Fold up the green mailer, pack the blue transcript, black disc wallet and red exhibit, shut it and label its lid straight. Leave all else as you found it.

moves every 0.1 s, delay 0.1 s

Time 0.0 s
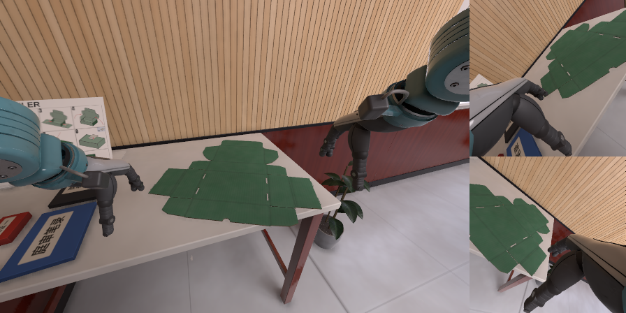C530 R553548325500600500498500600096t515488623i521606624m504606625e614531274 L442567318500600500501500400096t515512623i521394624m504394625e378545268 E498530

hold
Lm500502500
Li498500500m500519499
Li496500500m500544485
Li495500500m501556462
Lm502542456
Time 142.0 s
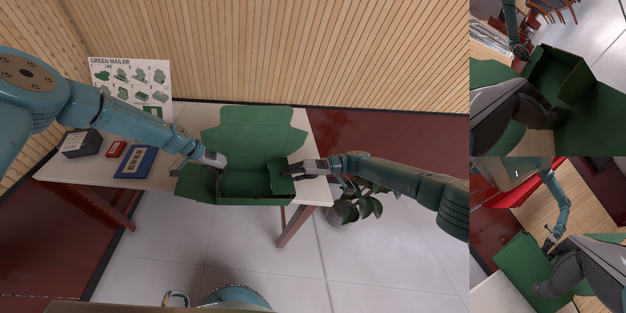C549 R548630340435574515424435490034t515512624i516577625m506545577e604572281 L484632348501597523400500504000t517459623i518447624m507455562e423533310 E503549

R512512499m500498497
R513513499i503476495m500499499
R512513500i503476495m500499499
R512513500i503475495
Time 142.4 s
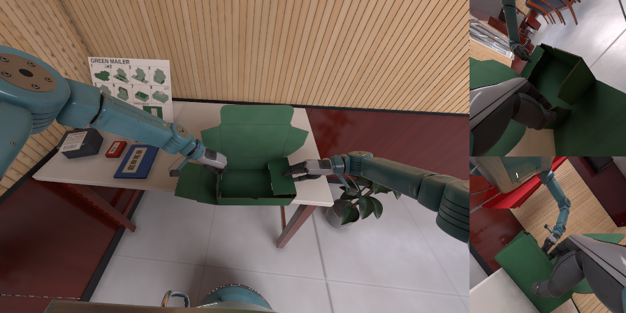C549 R550630340435574515424435490035t515512624i515580625m506544575e604572281 L484632348501597523400500504000t517459623i518447624m507455562e423532310 E503549

R513512499
R513513499i503473495
R512512499i503474495
R512513499
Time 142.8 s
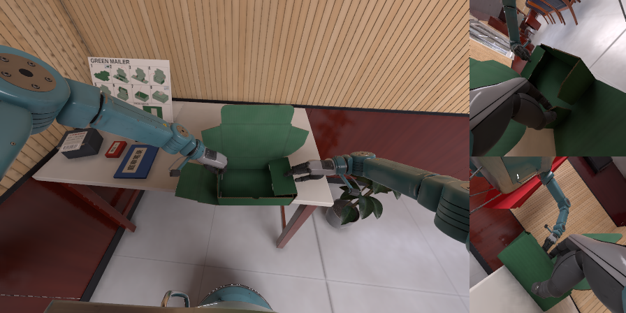C549 R553631340434574515424435490036t515512624i515583625m506544574e603572281 L484632348501597523400500504000t517459622i518447624m507455562e423532310 E503549

R514512499
R513512499
R510512499i504471495
Ri504470495
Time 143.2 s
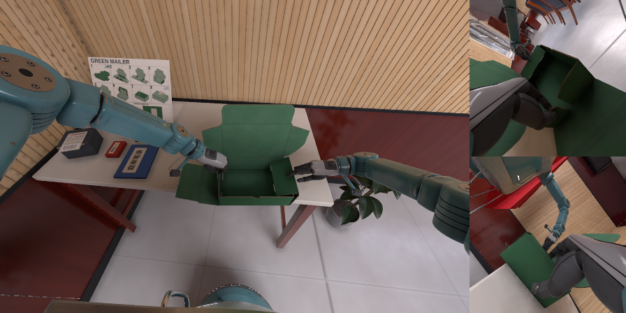C549 R555631340434574515425435490037t515512624i515583625m506544574e603573281 L484632348501597523400500504000t516459622i518447624m507455562e423532310 E503549

hold
hold
R505510499t500505500i501491500
R503508499i500497500
R501506499i500499500
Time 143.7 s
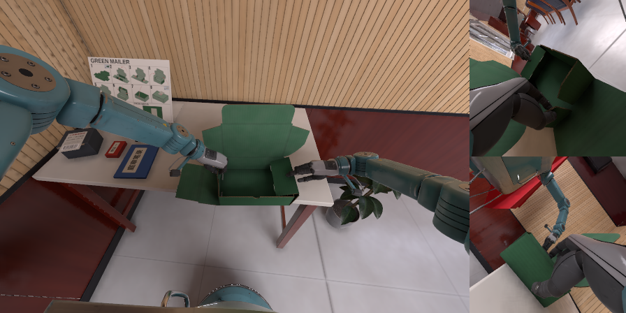C549 R555631340435574515424436490036t515514624i515586625m506544574e603573281 L484632348501597523400500504000t516459623i518447624m507455562e423532310 E503549

R498504500t500503500i501499500
R496502501t500503500
R496501501t500503500
R496499501500500498500t500503500
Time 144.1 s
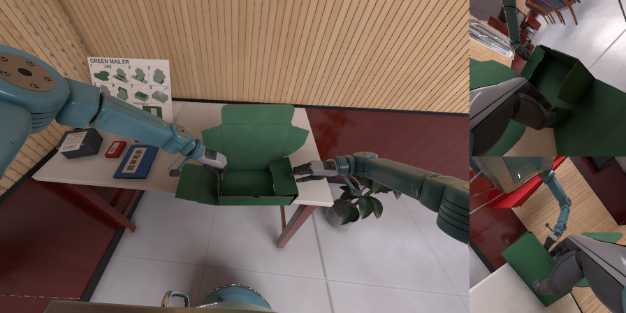C549 R554631339436576515423437490033t515518624i515589625m506544574e604572280 L484632347501597523400500504000t517459623i518447624m507455562e422532309 E503549

R496499501
R496499502t500502500
R496499502500499499500t500502500
R496498502t500502500i500499500
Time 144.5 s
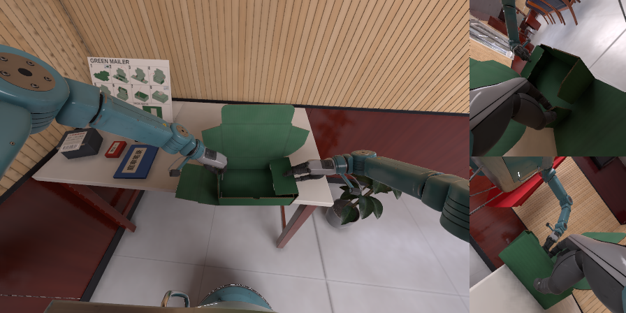C549 R553631340437577515422438490031t515520624i515588625m506544574e604571280 L484632347501597523400500504000t517459623i518447624m507455562e422532309 E503549

R496498501t500502500 Lt504484494i502518491
R496498501t500502500
R496498502t500502500
R495498502t500503500
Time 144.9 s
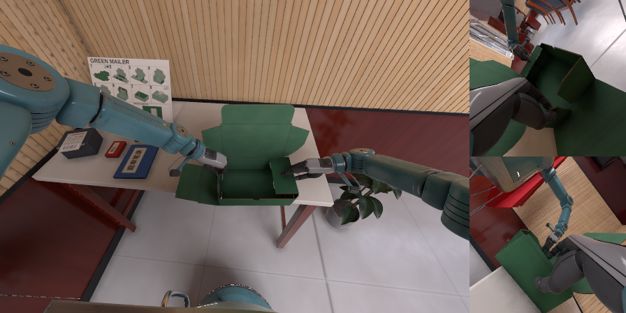C549 R551629340438577514422439490028t515522624i515587625m506544574e604570280 L484632347501597523400500504000t517459623i518447624m507455562e422532309 E503549

R495499501500500499500
R496500501500500497500t500503500
R497501501500501496500
R497502500500501496500t500499500
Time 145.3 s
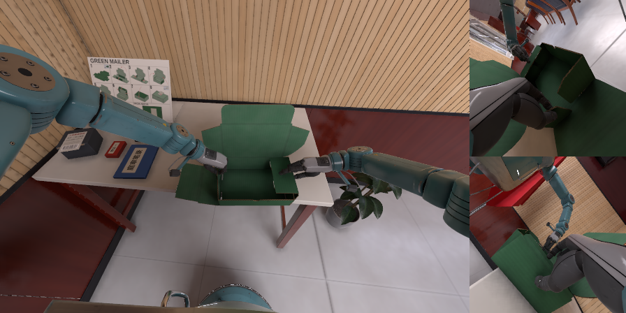C549 R549629340440578515420441490026t516525624i515587625m506544574e605569281 L484632347501597523400500504000t517459623i518447624m507455562e422532309 E503549

R496502500500501496500t500504499i500491501m500500499
R496503500500501495500m500500498
R497503500500501495500i500491500
R498504500499501495500m500500498
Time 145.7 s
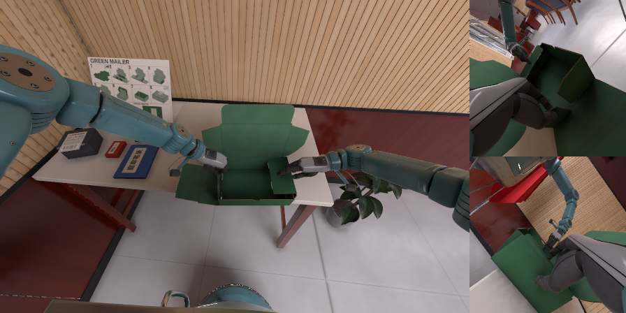C549 R548629340445582516417446491024t515526624i515586626m506544573e607567280 L484632348501597523400500504000t517459623i518447624m507455562e422532309 E503549

R498504501499501495500
R499505501500501494500 Lt505484493
R499504500500501495500t501504499e502492502
R499505500500501495500
